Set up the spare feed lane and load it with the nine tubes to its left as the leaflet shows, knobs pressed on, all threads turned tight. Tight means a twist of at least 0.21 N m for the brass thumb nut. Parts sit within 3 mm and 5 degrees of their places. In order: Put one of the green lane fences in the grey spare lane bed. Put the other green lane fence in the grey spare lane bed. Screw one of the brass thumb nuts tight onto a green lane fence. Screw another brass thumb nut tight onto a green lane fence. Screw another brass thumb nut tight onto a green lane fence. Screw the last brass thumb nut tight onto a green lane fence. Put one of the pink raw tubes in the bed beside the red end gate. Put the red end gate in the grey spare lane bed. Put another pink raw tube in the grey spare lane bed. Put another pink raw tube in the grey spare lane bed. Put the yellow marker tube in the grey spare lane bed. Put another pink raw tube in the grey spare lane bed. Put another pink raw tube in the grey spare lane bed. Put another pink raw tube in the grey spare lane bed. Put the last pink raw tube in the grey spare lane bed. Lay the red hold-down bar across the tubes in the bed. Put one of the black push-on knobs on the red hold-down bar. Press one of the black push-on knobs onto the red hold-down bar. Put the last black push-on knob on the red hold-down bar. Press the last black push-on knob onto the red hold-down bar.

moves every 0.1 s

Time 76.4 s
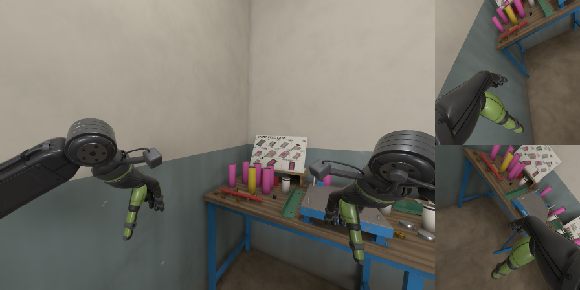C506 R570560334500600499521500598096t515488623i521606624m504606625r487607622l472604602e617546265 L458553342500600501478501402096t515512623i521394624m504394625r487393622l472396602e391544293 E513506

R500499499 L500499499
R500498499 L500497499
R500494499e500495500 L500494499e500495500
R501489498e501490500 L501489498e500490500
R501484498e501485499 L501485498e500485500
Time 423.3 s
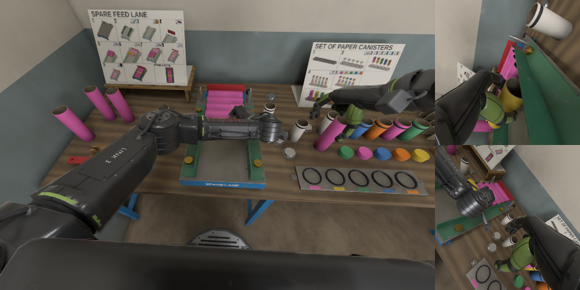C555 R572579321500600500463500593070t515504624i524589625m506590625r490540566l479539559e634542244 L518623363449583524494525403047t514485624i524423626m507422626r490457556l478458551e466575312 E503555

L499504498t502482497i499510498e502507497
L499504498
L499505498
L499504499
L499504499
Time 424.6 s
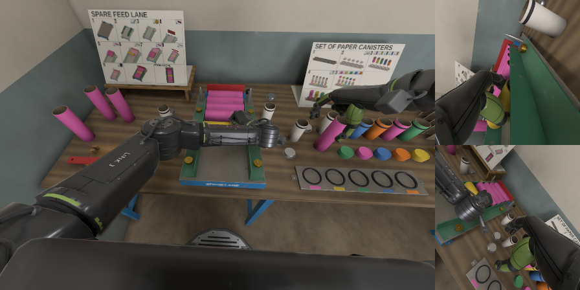C555 R572579321500600500463500593070t515504624i524589625m506590625r490540566l479539559e634542244 L518628362449583525494525403049t514486624i524423625m507422626r490457556l478458551e466579310 E503555

Lt500504500i500497500m501496500
Lt501507500i500492500m500492500r500501501l500501501
Lt501516500i500483500m500484499r500501502l500500503
Lt501512500i500486500m499487499r500502506l500501504
Lt501510500r500501504l501502506
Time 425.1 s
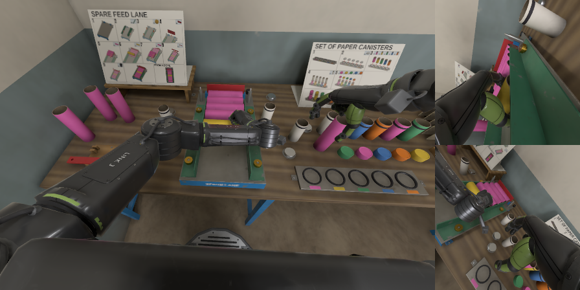C555 R572579321500600500463500593070t515504624i524589625m506590625r490540566l479539559e634542244 L518628362449583525494525403077t513497625i524406626m507406625r490459559l478459554e466579310 E503555

Lt502507500m500499500r500503504
Lt503507499r500502503l500500502
Lr500501503l500500502
Lt504505499
L499495499t505505499
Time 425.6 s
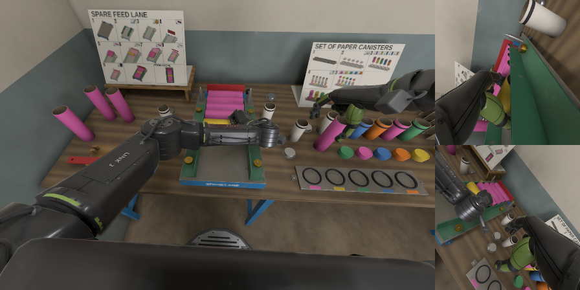C555 R572579321500600500463500593070t515504624i524589625m506590625r490540566l479539559e634542244 L518628362449583525494525403082t513502624i524405626m507405625r490461564l478460559e466579310 E503555

L499482500r500499501
L497469503501499499500t502501500r500499501l501501500
L493463507503496495500t499497501r500499501
L487464512505494491500t498496501
L477471518507492488500
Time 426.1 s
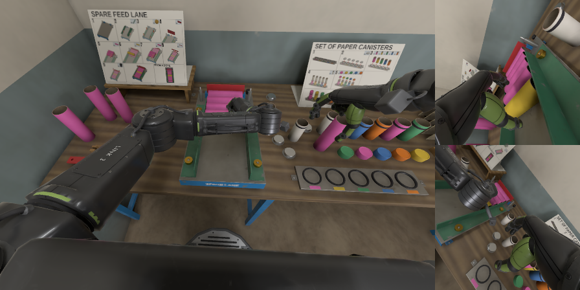C555 R572579321500600500463500593070t515504624i524589625m506590625r490540566l479539559e634542244 L516613366454585526500529404084t516503624i524405625m507405625r490460566l479461559e462573314 E503555

L468479522508491486500e470493507
L462484525508491485500
L458487525507491485500
L455491523507491485500
L453492521507490486500e461502497
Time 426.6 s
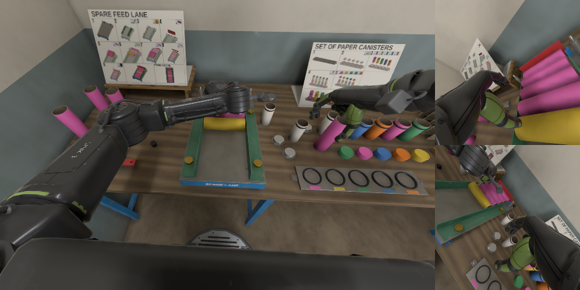C555 R572579321500600500462500593070t515504624i524589625m506590625r490540566l479539559e634542244 L496606379474591532526538411082t515502625i524405625m507405625r490460566l479461559e442573315 E503555

L451493517507490486500e461502495
L449494513508491486500e458505491
L447496508508491486500e456507487
L446496503508490486500e456507483
L445497498508490486500e457507480
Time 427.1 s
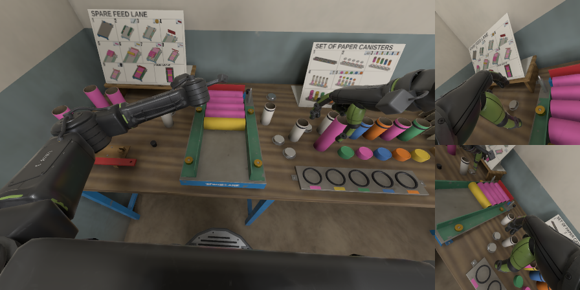C555 R572579321500600500462500593070t515504624i524589625m506590625r490540566l479539559e634542244 L469603386492591542552539424082t515502625i524405625m507405625r490460566l479461559e418575309 E503555

L445497494509490486500e457506476
L445498490509490487500e458505473
L446499487509490487500e459503470
L446500485508489487500e462502468
L446500485508489488500e465499467
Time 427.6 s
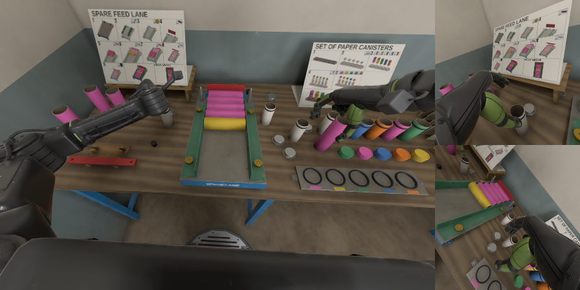C555 R573579321500600500463500593070t515504624i524589625m506590625r490540566l479539559e634542244 L443602383504584555572535441082t515502625i524405625m507405625r490460566l479461559e395577293 E503555

L446500485509489488500e468497466
L447501485509489488500e470495465
L448501486509489488500e474493467
L450501488510489489500e478492469
L452502490510489489500e483491473
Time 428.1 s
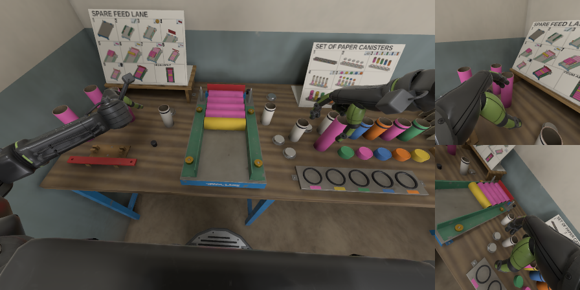C555 R573579321500600500463500593070t515504624i524589625m506590625r490540566l479539559e635542244 L415602376509571569590525463082t515502625i524405625m507405625r490460566l479461559e380574275 E503555

L454503493509488488500e487491478
L457505497509488488500
L461507501509489489500
L467510507509489489500
L476512514508490490500
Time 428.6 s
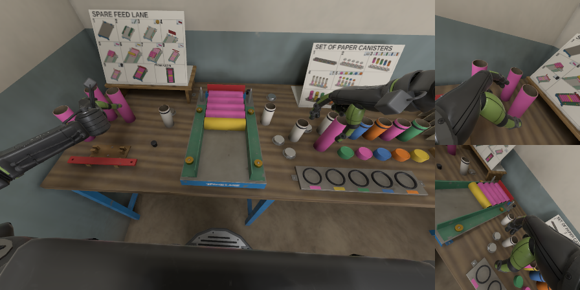C554 R573579322500600500463500593070t515504624i524589625m506590625r490540566l479539559e635542244 L391605375507556583599508486082t515502625i524405625m507405625r490460566l479461559e376573267 E503555

L488513519506493493500
L497510517503496496500
L501504509
L500500501
hold
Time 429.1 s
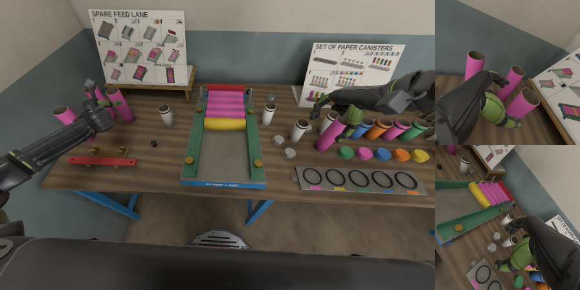C555 R573579321500600500462500593070t515504624i524589625m506590625r490540566l479539559e635542244 L386611383504549587600499495082t515502625i524405625m507405625r490460566l479461559e379578271 E503555

hold
hold
hold
L501499500
hold
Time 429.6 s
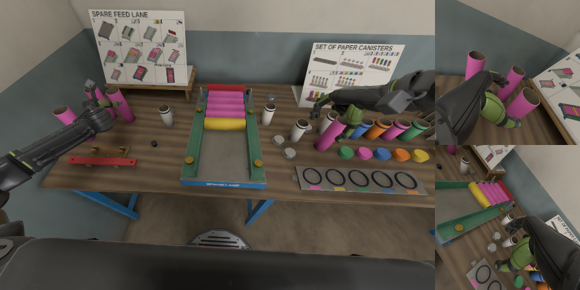C555 R573579322500600500463500593070t515504624i524589625m506590625r490540566l479539559e635542244 L386611383504549587600499495082t515502625i524405625m507405625r490460566l479461559e380578271 E503555

L501498499
hold
hold
L501505509t500497500i500503500m500504500
L501510519t500495500i500505500m500505500
L501513523i500505500m500505500e514509519
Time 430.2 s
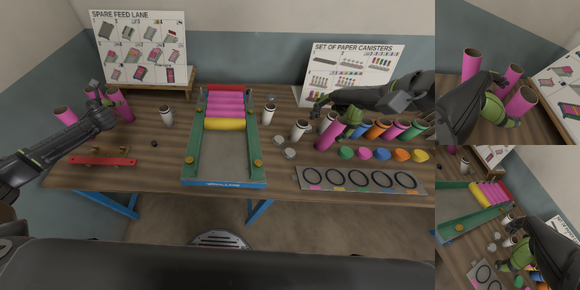C554 R573579322500600500463500593070t515504624i524589625m506590625r490540566l479539559e635542244 L387612386504549587600499495078t515500625i524406625m507407625r490460566l479461559e382580275 E503555

L501512523t500496500i500505500m500505500
L502512522t500496500i500505500m500505500
L502510518t500496500i500505500m500505500
L501505510t500496500i500505500m500505500
Lt500496500i500505500m500505500
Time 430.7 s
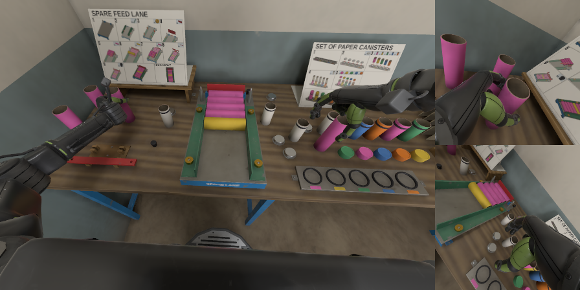C555 R573579321500600500463500593070t515504624i524589625m506590625r490540566l479539559e635542244 L388619398504550587600499495062t515493625i524416625m507416625r490460566l479461559e390584283 E503555

Lt500496500i500505500m500505500
Lt500496500i500505500m500505500
Lt500496500i500505500m500505500
Lt500496500i500505500m500505500
Lt500501500i500505500m499500500
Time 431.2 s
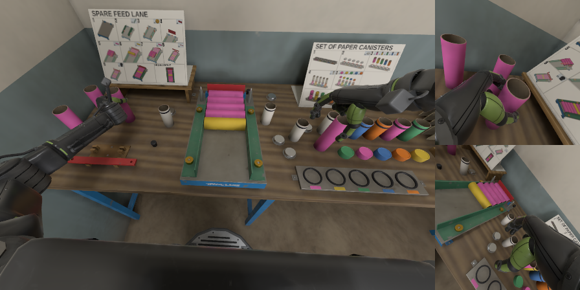C555 R573579321500600500463500593070t515504624i524589625m506590625r490540566l479539559e635542244 L387619398504549587600499496051t516488625i524423625m507422626r490460566l479461559e390584283 E503555

Li500505500
Lt500493499i500502499m500504499
Lt500485498i499503499m500507498r500500497l500500498
Lt501480498i499506499m500509498l501500497
Li499508499r500500497
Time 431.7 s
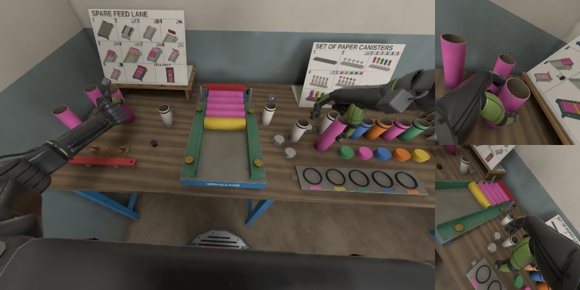C555 R573579321500600500463500593070t515504624i524589625m506590625r490540566l479539559e635542244 L387619398504550587600499495047t515486624i523425625m506423625r490460564l479461558e390584283 E503555

R502499498 L500496499t501482498i499510499m500510498r500500497l501499497
R511499494 L500484499499502501500m500511498r500500497
R522499489 L502470498497504503500r500500497l500500498
R534499484 L509458492494508505500r500500497l500500498e486479495
R539499481 L518453487491512506500e483473493
